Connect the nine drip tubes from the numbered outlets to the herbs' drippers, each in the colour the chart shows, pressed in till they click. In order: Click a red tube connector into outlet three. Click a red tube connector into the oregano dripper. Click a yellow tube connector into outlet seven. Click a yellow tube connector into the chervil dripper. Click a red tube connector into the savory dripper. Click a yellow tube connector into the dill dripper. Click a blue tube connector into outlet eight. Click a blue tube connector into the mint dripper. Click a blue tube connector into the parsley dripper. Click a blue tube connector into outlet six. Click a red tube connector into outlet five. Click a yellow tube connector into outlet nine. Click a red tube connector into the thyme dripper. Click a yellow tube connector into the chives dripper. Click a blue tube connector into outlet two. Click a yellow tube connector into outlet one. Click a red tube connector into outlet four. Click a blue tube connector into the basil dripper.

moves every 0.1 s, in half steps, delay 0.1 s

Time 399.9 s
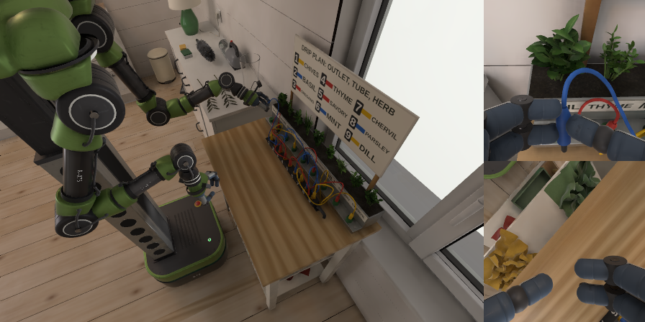C550 R459693374533587537520455587018t500482630i512517631m488517631e370645326 L521679486579554529531506405004t500510626i512489629m488489630e390660460

L503544510523502436500
L499542507524494442500
L498542505522488457500
L500546504517488473500
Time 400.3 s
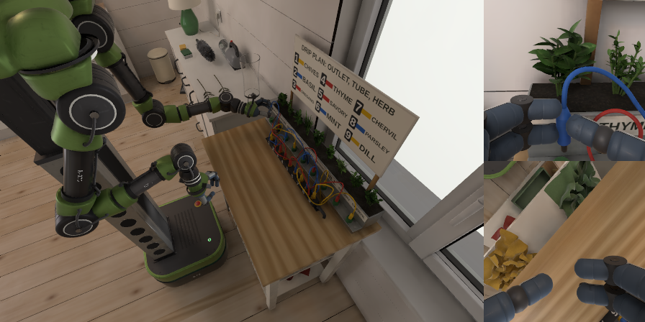C550 R459693374533587537520455587018t500482630i512517631m488517631e370645326 L524686489593517533533507406004t500510626i512489629m488489630e386661459

L502538504
L501520502506496494500
hold
hold
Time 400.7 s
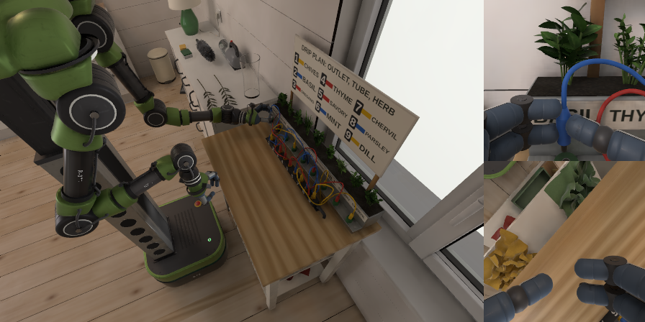C550 R459693374533587537520455587018t500482630i512517631m488517631e370645326 L524692490592503539539510408004t500510626i512489629m488489630e388660459

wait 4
L499498498
hold
hold
L499498498
hold
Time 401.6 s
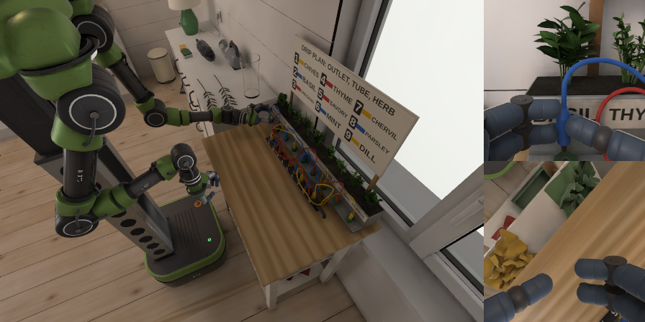C550 R459693374533587537520455587018t500482630i512517631m488517631e370645326 L524692489592503539539511409004t500510626i512489630m488489630e388660459

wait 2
L496504497
L494510497
L494514497
L497512499
L503508501
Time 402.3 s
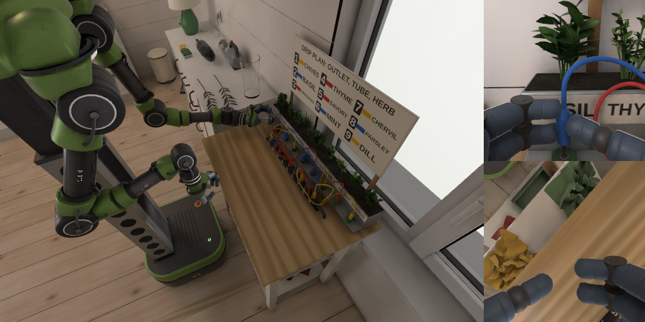C550 R459693374533587537520455587018t500482630i512517631m488517631e370645326 L524694489592503539539511409004t500510626i512489630m488489630e388660459

L504508503
L503508501
L501508502
L500510500
